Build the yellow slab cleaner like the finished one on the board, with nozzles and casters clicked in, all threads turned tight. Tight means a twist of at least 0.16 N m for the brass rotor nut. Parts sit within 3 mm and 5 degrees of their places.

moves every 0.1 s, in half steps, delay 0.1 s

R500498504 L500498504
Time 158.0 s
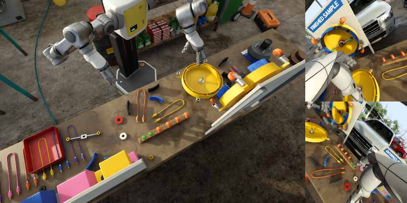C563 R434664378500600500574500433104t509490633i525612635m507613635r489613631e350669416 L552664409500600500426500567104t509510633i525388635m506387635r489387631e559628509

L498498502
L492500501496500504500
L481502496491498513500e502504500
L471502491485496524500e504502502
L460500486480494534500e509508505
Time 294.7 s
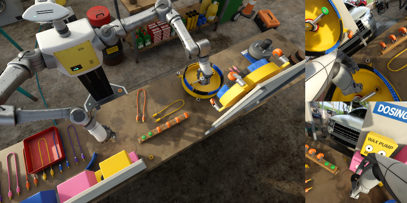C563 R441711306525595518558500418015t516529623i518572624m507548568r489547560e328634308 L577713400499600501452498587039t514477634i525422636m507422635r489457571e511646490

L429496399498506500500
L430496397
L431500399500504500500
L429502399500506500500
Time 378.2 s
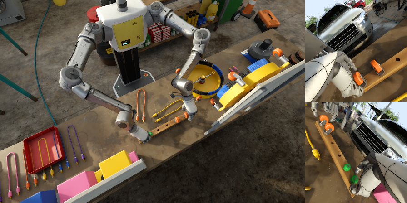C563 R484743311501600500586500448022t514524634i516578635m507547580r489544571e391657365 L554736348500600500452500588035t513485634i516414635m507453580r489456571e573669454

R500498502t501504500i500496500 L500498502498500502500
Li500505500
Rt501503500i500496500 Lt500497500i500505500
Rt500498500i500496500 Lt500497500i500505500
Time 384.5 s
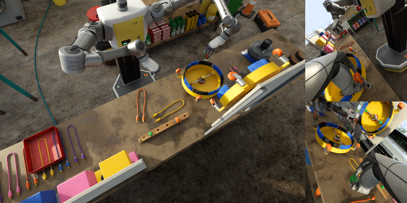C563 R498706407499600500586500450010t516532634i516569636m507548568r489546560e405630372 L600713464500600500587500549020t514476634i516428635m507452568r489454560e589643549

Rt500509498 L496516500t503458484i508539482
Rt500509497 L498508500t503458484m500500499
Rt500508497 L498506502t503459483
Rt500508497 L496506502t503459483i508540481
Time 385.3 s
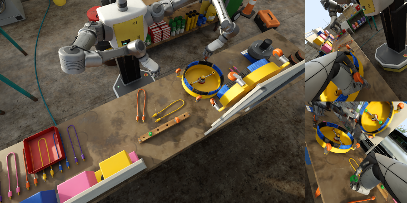C563 R498706407499600500586500450010t516532633i516569636m507548568r489546560e404630372 L600719464500600501588500548018t514475634i516428635m507452567r489454560e590645548

Rt500509498 L496516500t502459484
Rt500508498 L496518502t502459484
Rt500508498 L498518500t502459484
R498500500t500508498 L498524500t502459484
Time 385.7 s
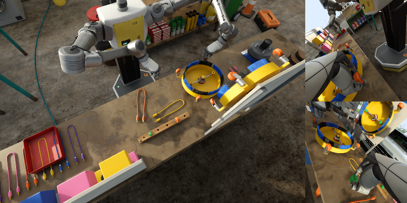C563 R498706407499600500586500450010t516533634i516569636m507548568r489546560e404630372 L600722464500600501588500548018t514475634i516428635m507452567r489454560e590646547

Rt500508498 L498532502t505459484
Rt500508498 L498534502t505459484
Rt500508498 Lt505459484
Rt500508498 Lt505459484
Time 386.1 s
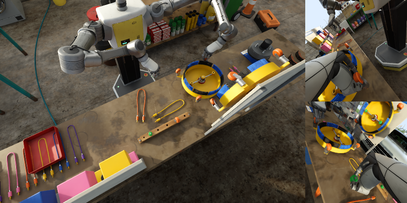C563 R497706408500600500586500450010t516533634i516569636m507548568r489546560e405630371 L600723464501600500587499548019t514475634i516429635m507452567r489454560e590646547

Rt500508498 Lt505459484
Rt500508498 Lt505459484
Rt500508498 L500524502t502478494i504521493
Rt500508498 L500508502t500500501i500500501
Rt500508498 L500500502t500501500i500499500
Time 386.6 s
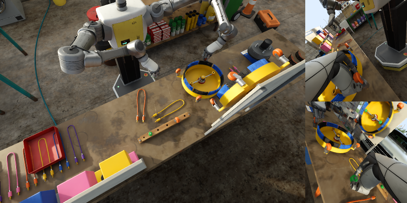C563 R498706407500600500586500450010t516533634i516569636m507548568r489546560e405631371 L600723464501600501587499548020t514476633i517429635m507452567r489454560e590647547

Rt500508498 L498500502
Rt500508498 L496496502i500500499
Rt500508498 L496490502t500501500e501494494
Rt500508498 L496482500t499504500i500496500m500500501r500500501e501494494
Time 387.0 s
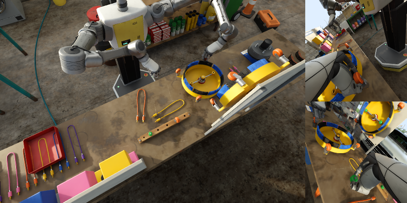C563 R498706407499600500586500450010t516533634i516569636m507548568r489546560e405630372 L600723464500600501588500548023t514478633i516426635m507452567r489454560e590646547

Rt500508498 L496474500t499507500i500490500m500501506r500502505e500492496
Rt500508498 L496464502t499507500i500488500m500502508r500501506
Rt500508498 L498452502t499503500i500492500m500502508r500501506
Rt500508498 L491452487500496500500m500500506r500501506
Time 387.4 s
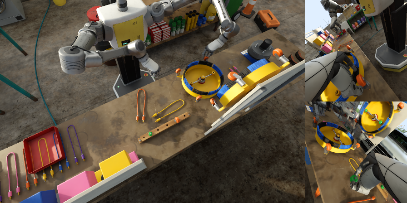C563 R498706407499600500586500450010t516533634i516569636m507548568r489546560e404630372 L600717464500600501588500548034t513485634i516415635m507453574r489455565e589644548

Rt500508498 L480464464500486502500m500499504
Rt500508498 L467480435500476500500m499499503r500501503
Rt500508498 L456492412500468500500
Rt500508498 L449498399500464500500m500500501
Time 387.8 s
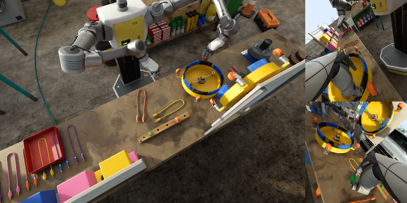C563 R498706407499600500586500450010t516533634i516569636m507548568r489546560e404630372 L596710454499600501581500559035t513485634i516414635m507453579r489457571e590643546

Rt500508498 L446502393498462500500
Rt500508498 L444502393498462498500
Rt500508498 L444502395498462498500e515506436
Rt499508498 L446504395498462498500
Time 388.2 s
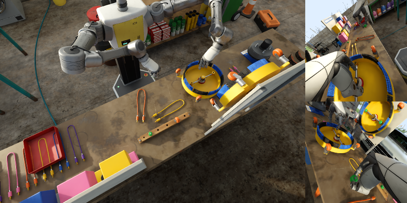C563 R498706407499600500586500450010t516533634i516569636m507548568r489546560e404630372 L584711432499600502562499579035t513485634i516414635m507453580r489457571e593646536

Rt499508498 L446504395496462498500
Rt499508498 L444506393496462498500
Rt499508498 L444504393496462498500
Rt499508498 L444506393498462498500
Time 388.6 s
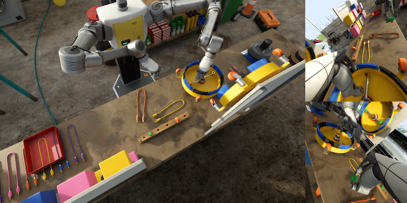C563 R498706407499600500586500450010t516533634i516569636m507548568r489546560e405630371 L573712409499600502537499593035t513485634i516414635m507453580r489457571e595647520

Rt499508498 L446506395498462498500e492514392
Rt499508498 L446506395498462498500
Rt499508498 L446504395498462498500
Rt499508498 L446506393496462498500
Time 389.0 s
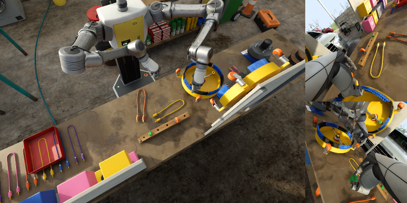C563 R498706407499600500586500450010t516532634i516569636m507548568r489546560e405630372 L562713386499600502511498599035t513485634i516414635m507453580r489457571e594650498

Rt499508498 L446508393496462496500
Rt499508498 L446510395498462496500
Rt499508498 L446510395498462498500e440524380
Rt499508498 L449510399498462498500e431518385
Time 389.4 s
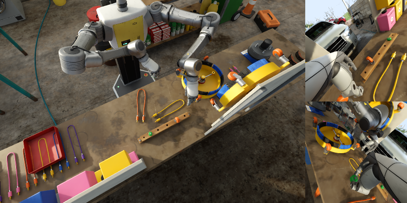C563 R498706407499600500586500450010t516532634i516569636m507548568r489546560e405630372 L551715364499600501483499599035t513485634i516414635m507453580r489457571e586656473

Rt499508498 L451512405498464498500
Rt499508498 L457516418498470498500
Rt499508498 L466516433498474496500
Rt499508498 L477520452500480496500
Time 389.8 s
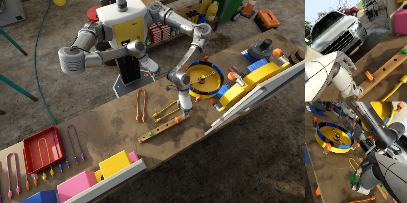C563 R498706407500600500586500450010t516532634i516569636m507548568r489546560e405630372 L541718344499600501460499592035t513485634i516414635m507453580r489457571e571659452

Rt499508498 L485520470500486498500
Rt499508498 L492516485498492498500
Rt499508498
Rt499508498 L498500502498498500500
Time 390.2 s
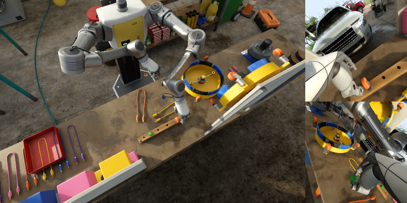C563 R498706407500600500586500450010t516532634i516569636m507548568r489546560e405630372 L538722338500600501451500587035t513485634i516414635m507453580r489457571e562663444

Rt499508498
Rt499508498 L498500502500500500500
Rt499508498 L500504502500506500500
Rt499508498 L500510504500514500500
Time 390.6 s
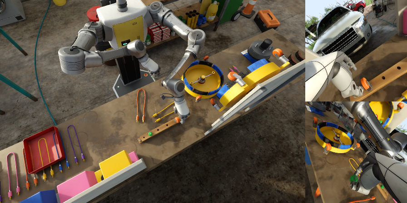C563 R498706407500600500586500450010t516532634i516569636m507548568r489546560e405630372 L538722338500600500451500587035t513485634i516414635m507453580r489457571e562663443

Rt499508498 L503520506500522500500
Rt499508498 L505534508500530500500e515520510
Rt499508498 L505544508500528500500e511520507
Rt499508498 L503546506498516500500
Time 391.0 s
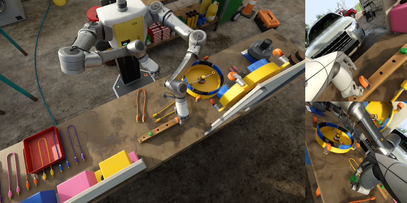C563 R498706407500600500586500450010t516532634i516569636m507548568r489546560e405630372 L539728339500600501468500595035t513485634i516414635m507453580r489457571e565666445

Rt499508498 L498538502
Rt499508498 L498526502
Rt499508498 L498514502
Rt499508498 L500502502500500500500
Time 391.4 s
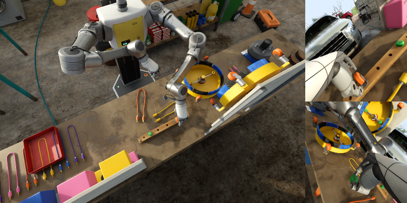C563 R498706407500600500586500450010t516532634i516569636m507548568r489546560e405630372 L539736339500600500472500596035t513485634i516414635m507453580r489457571e566670446

Rt499508498
Rt499508498
Rt499508498
Rt499508498 L498498502
Rt499508498
Rt499508498 L498498504
Rt499508498
Rt499508498 L500498504
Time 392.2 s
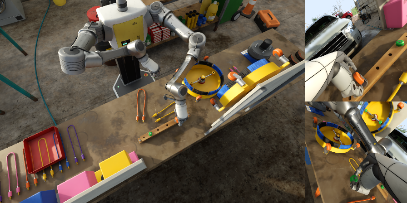C563 R498706407500600500586500450010t516532634i516569636m507548568r489546560e405630372 L539736339500600500472500596035t513485634i516414635m507453580r489457571e566671446

Rt499508498
Rt499508498
Rt499508498
Rt499508498 L498498502500496500500
Rt499508498 L498498502500492500500
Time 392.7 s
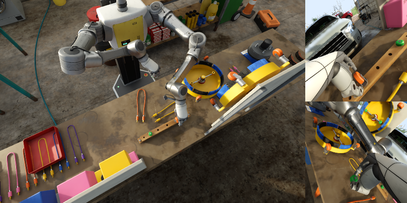C563 R498706407500600500586500450010t516532634i516569636m507548568r489546560e405630372 L539736339500600500472500596035t513485634i516414635m507453580r489457571e566671446

Rt499508498 L498498502500486500500
Rt499508498 L498498500500480500500
Rt499508498 L498498500500480500500
Rt499508498 L496496500500482498500
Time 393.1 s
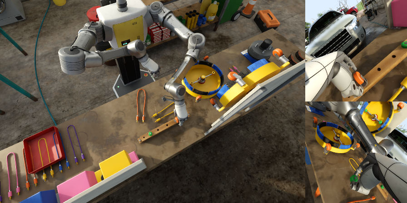C563 R498706407500600500586500450010t516532634i516569636m507548568r489546560e405630372 L539736339500600500461500592035t513485634i516414635m507453580r489457571e564671445

Rt499508498 L498496502500486498500
Rt499508498 L498498502
Rt499508498 L498498502500498500500
Rt499508498
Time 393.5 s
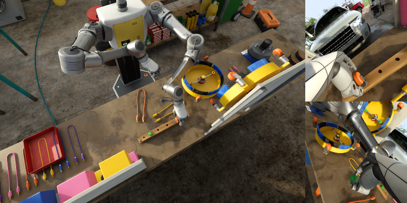C563 R498706407500600500586500450010t516532634i516569636m507548568r489546560e405630372 L539736339500600500453500588035t513485634i516414635m507453580r489457571e563672444

Rt499508498
Rt499508498
Rt499508498 Li500501500
Rt499508498 L498498502500498500500t500497500i500505500
Rt499508498
Rt499508498 Lt500497500i500505500
Rt499508498 Lt500497500i500504500
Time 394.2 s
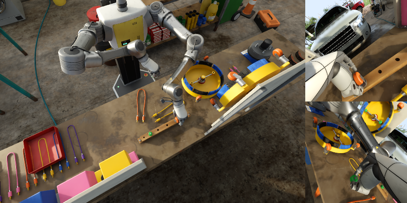C563 R498706407500600500586500450010t516532634i516569636m507548568r489546560e405630372 L539736339500600500452500588031t513483634i516418635m507453580r489457571e562672443

Rt499508498 Li500504500
Rt499508498 Lt500497500i500504500
Rt499508498 Lt500497500i500504500
Rt499508498 Lt501496500i500504500
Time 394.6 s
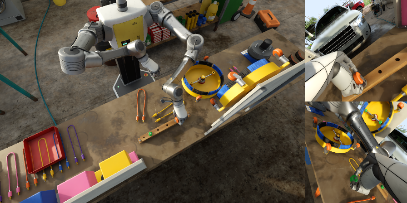C563 R498706407500600500586500450010t516532634i516569636m507548568r489546560e405630372 L539736339500600500452500588026t514480634i516422635m507453580r489457571e562672443

Rt499508498 Li500504500
Rt499508498 Lt501496500i500504500
Rt499508498 Lt500500501i500499500
Rt499508498 Lt500494499i501506499m500500499
Rt499508498 Lt501487497i502514496m500500497r500500497
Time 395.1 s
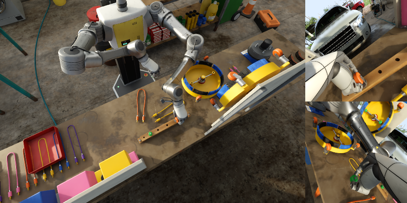C563 R498706407500600500586500450010t516532634i516569636m507548568r489546560e405630372 L539736339500600500452500588022t514477634i516425635m507453580r489457571e562672443

Rt499508498 Lt501481495i502520494m500500496
Rt499508498 L500494504t501482496r500500497
Rt499508498 L500492504t501481496m500500497r500500497
Rt499508498 L498488502t501481495i503519495m500500497r500500497
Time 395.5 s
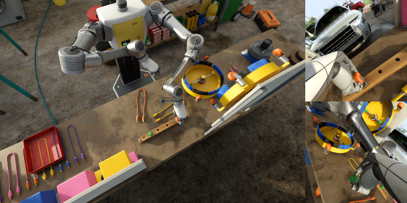C563 R498706407500600500586500450010t516532634i516569636m507548568r489546560e405630372 L539736339500600500452500588019t514475634i516427635m507453576r489457568e562672444

Rt499508498 L498484502t501481495m500500497r500500497
Rt499508498 L500478502t501481495m500500497r500499497
Rt499508498 L500474504t501481495m500500497r500499497
Rt499508498 L500468504t501481495m500500497r500499497e498478496
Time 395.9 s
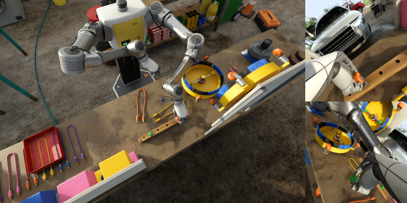C563 R498706407500600500586500450010t516532634i516569636m507548568r489546560e405630372 L539733339500600500452500588018t514475634i516427635m507453572r489456564e563670444

Rt499508498 L500464504t501481495m500500497r500499498
Rt499508498 L501458508500510500500t501481495m500499498
Rt499508498 L504452516500522500500t501481495m500499498r500498499
Rt499508498 L510442533500534502500t501481495m500499499
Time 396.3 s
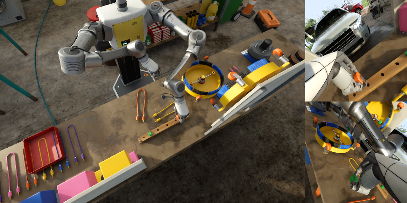C563 R498706407500600500586500450010t516532634i516569636m507548568r489546560e405630371 L539725340500600500457500590019t514475634i516427635m507452569r489455561e564665445

Rt499508498 L515432549500542502500t501481495
Rt499508498 L521426566500550500500t500481495
Rt499508498 L525424578500556500500t500481495e557450580
Rt499508498 L528432587500558502500t500481495
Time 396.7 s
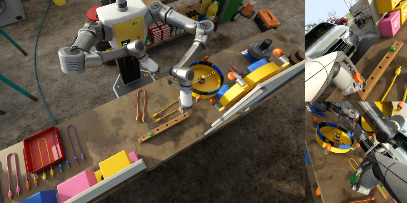C563 R498706407500600500586500450010t516532634i516569636m507548568r489546560e405630371 L543711351501600500488500599019t514475634i516427635m507452568r489453560e575657456

Rt499508498 L530438591502558502500t500481495
Rt499508498 L530446593502558502500t500481495
Rt499508498 L531452595502558502500t500481495
Rt499508498 L531458601502560502500t500481495
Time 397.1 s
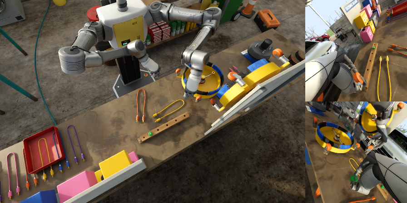C563 R498706407500600500586500450010t516532634i516569636m507548568r489546560e405630372 L549699370500600499530501595019t514475634i516427635m507452568r489453560e586649475

Rt499508498 L531462601502558502500t500481495
Rt499508498 L531468601502558502500t500481495
Rt499508498 L531472599502556502500t500481495
Rt499508498 L528478587504550502500t500481495e509498543
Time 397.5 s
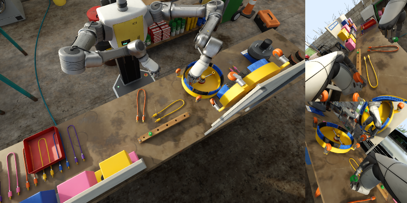C563 R498706407500600500586500450010t516532634i516569636m507548568r489546560e405630371 L557692391500600499567501574019t514475634i516427635m507452568r489453560e592648492

Rt499508498 L522486574504542500500t500481495e505498532
Rt499508498 L516498555504532500500t500481495
Rt499508498 L510508537504524502500t500481495
Rt499508498 L504508520502514502500t500481495
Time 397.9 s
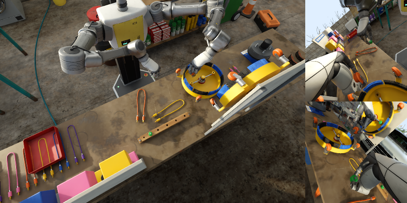C563 R498706407499600500586500450010t516532634i516569636m507548568r489546560e405630372 L562690405500600499585500553019t514475634i516427635m507452568r489453560e594648502

Rt499508498 Lt500481495
Rt499508498 Lt500481495
Rt499508498 Lt499481495
Rt499508498 Lt499481495
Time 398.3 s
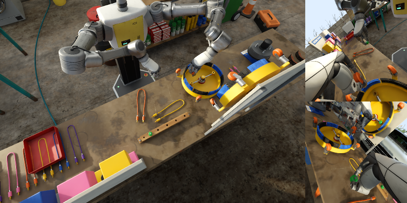C563 R498706407499600500586500450010t516532634i516569636m507548568r489546560e405630372 L562691406499600500587501549019t514475634i516427635m507452568r489453560e594649502

Rt499508498 Lt499481495
Rt499508498 Lt499481495 B501503500
Rt499508498 Lt499481495 B503511500
Rt499508498 Lt499481495 B506523499
Rt499508498 Lt499481495 B509536499
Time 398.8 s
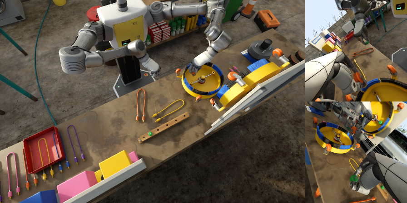C563 R499706407500600500586500450010t516532634i516569636m507548568r489546560e407630372 L563691407500600500587500549019t514475634i516427635m507452568r489453560e596649503

Rt499508498 Lt499481495 B511546499
Rt499508498 Lt499481495 B513554500
Rt499508498 Lt499481495 B515559499
Rt499508498 Lt499481495 B516562499
